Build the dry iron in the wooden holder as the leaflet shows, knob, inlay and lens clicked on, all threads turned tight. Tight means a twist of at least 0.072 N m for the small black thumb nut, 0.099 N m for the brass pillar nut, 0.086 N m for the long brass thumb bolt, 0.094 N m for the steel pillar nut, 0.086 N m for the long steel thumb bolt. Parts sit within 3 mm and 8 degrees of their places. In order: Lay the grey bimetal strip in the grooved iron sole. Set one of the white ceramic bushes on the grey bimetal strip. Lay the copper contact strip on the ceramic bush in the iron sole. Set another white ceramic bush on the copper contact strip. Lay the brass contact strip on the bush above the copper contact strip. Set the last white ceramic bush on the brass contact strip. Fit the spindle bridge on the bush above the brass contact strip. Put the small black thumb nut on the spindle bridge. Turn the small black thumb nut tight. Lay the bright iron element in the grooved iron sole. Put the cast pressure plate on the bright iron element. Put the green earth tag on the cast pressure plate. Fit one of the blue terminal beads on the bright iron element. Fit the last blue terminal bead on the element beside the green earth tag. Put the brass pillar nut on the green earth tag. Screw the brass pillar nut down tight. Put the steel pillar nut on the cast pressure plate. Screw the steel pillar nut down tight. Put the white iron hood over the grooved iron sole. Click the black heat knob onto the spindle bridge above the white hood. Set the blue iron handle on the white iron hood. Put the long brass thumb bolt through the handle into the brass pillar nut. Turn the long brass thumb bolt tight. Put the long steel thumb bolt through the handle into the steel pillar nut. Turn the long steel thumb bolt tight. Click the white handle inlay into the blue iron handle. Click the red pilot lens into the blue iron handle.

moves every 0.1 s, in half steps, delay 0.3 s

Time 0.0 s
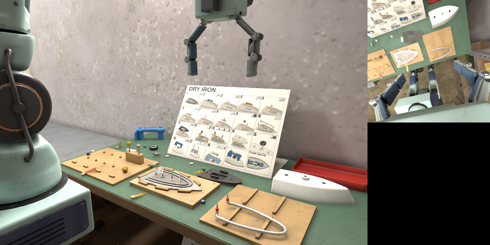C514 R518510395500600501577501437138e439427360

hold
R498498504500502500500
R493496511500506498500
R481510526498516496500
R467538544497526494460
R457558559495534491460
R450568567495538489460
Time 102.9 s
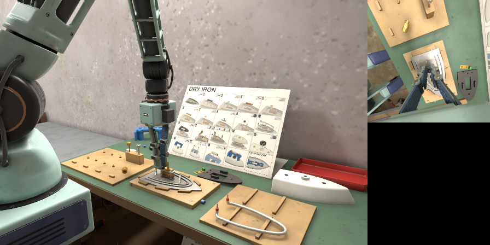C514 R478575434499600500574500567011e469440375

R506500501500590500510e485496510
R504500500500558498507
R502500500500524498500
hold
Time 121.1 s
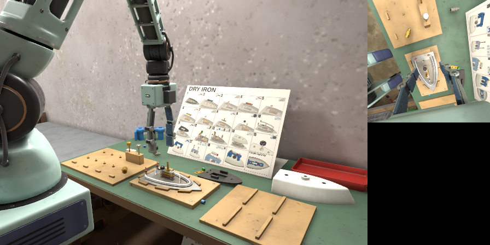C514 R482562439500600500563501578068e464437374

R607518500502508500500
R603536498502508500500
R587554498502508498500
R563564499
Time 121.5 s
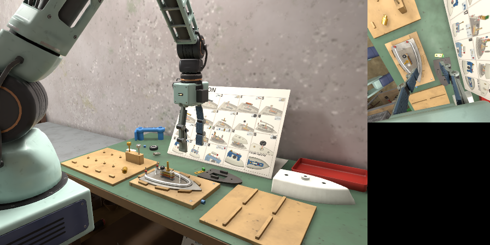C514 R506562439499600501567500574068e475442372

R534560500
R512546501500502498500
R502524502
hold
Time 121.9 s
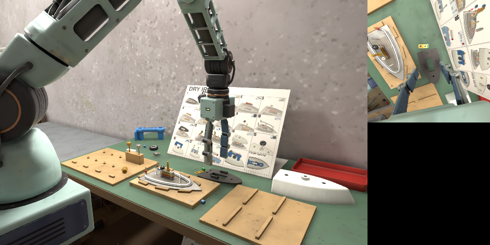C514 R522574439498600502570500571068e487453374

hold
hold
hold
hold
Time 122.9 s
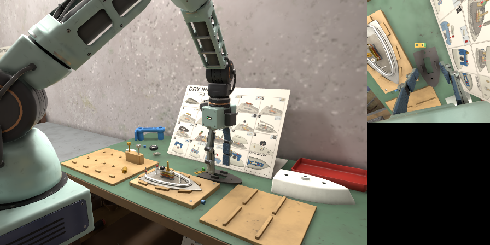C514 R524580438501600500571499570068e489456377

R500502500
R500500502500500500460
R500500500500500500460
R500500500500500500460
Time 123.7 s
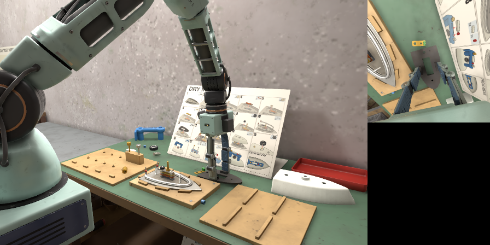C514 R524584438505600496571499570053e489458382

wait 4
R500484500
R500464500
R500438500
R500422500
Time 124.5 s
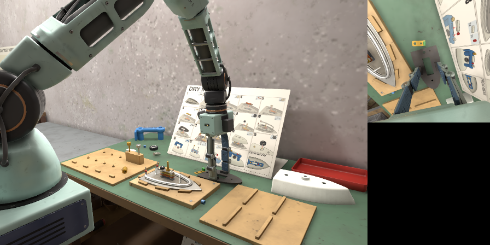C514 R524584438505600496571499570053e489458382

R494420497
R482430496500498500500
R457456491500494502500
R429480484502494504500
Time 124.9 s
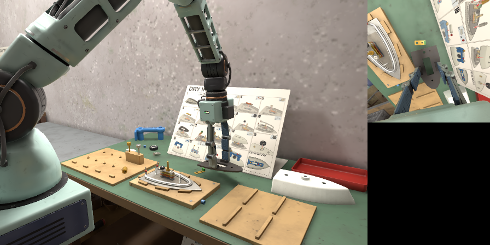C514 R524573438505600497571499570053e485452378

R410494478504492504500e461464471
R394498476504490504500
R394498476501490506500
R398500478501490506500
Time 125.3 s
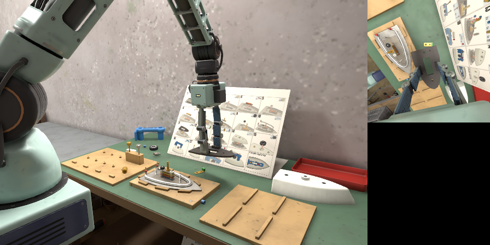C514 R515562436504600497569499573053e477444373

R420510481502492504500
R445526486502494504500
R470544495
R492552499
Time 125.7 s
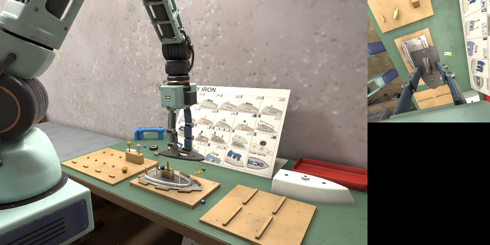C514 R492562431501600500563499578053e466436368

R500538502
R500518500
hold
hold
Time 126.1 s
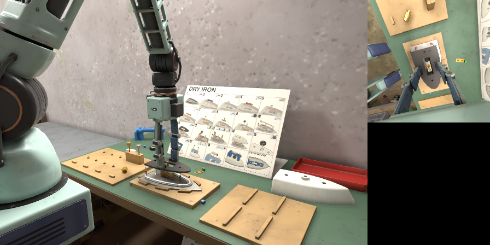C514 R485571429499600501561500579053e467438370

hold
hold
hold
hold
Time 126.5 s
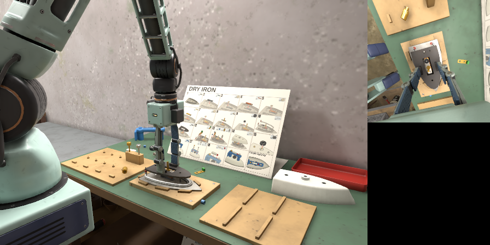C514 R485574429499600501561500579053e469439372

R498500500500498500500
hold
R498504500
R500504500
R500504500
R500502500
hold
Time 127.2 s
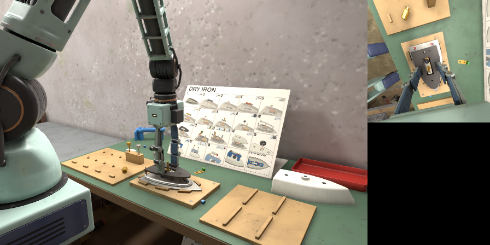C514 R484574429499600501560500580053e469439372

hold
hold
R500508500
R500518500
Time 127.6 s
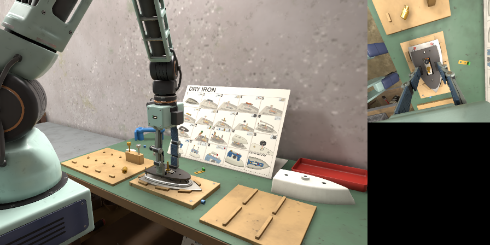C514 R484575429499600501560500580053e469439372

R498518500
R500510500
hold
R500502500
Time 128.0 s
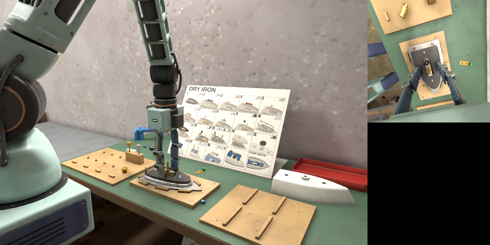C514 R484578429499600501560500580053e470440374

hold
hold
R500504500500500500510
R500504500500500500508
R500502500
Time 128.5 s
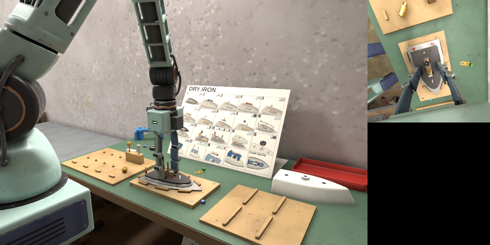C514 R484579429500600501560499580053e471441374

hold
R500490500
R500470500
R504446504500502500500
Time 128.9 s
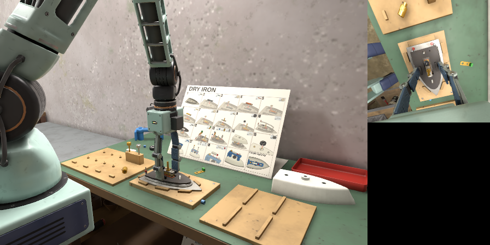C514 R484579429500600501560499580061e471441375

R511426509500504502500
R531430528502512502460
R557452549504522504460
R575488567505530507460
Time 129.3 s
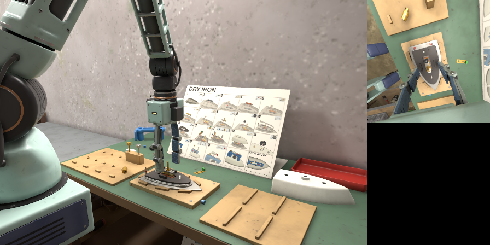C514 R485573429500600501561499579061e468438371

R584522574505534507464
R581550570504532504500
R568568560504528502500
R548570542504520500500
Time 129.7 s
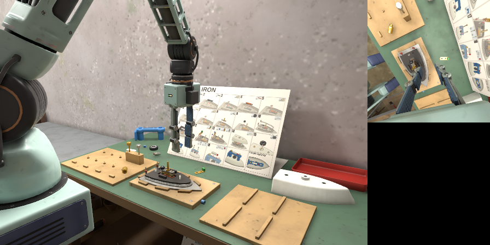C514 R498563441496600504574500567034e470440371

R524558521504510498500e534540520
R507538507e519522508
R502516500e504508502
Re498502502
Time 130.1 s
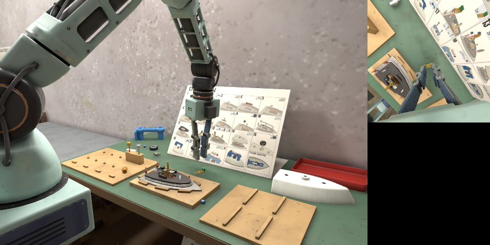C514 R510576452494600506585501553017e484454382

R498500500500500500500
hold
R500502500
hold
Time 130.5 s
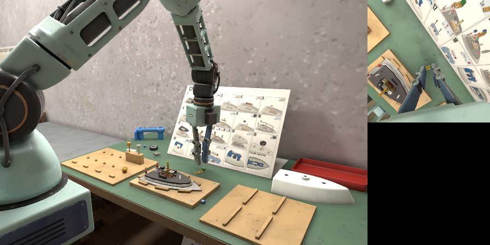C514 R511580453495600507585500552017e486457383

hold
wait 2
R508516497500502500500
R517532496
R512530497
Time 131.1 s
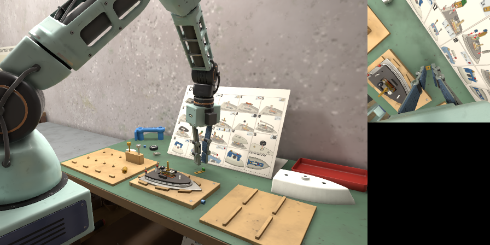C514 R511580453495600507585500552017e486457383

R504518500
hold
hold
R500500500
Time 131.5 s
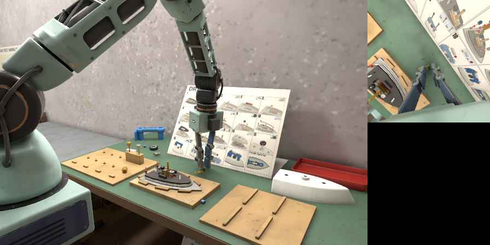C514 R513585452495600507586501552017e489460384

R500500500500500500482
hold
hold
hold
hold
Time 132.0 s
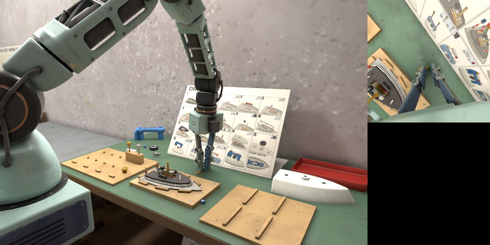C514 R513586452495600507586500552017e489460385

hold
hold
hold
R500474500
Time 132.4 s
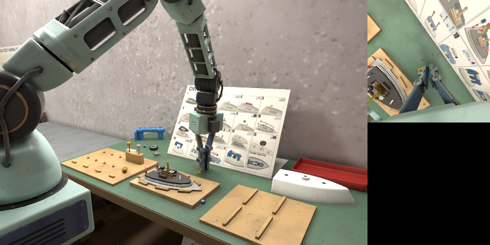C514 R513586452495600507586500552005e489460385

R494448499
R475442493500492500500
R451454484498484500500
R424468477498476500500
R402478473498470500500
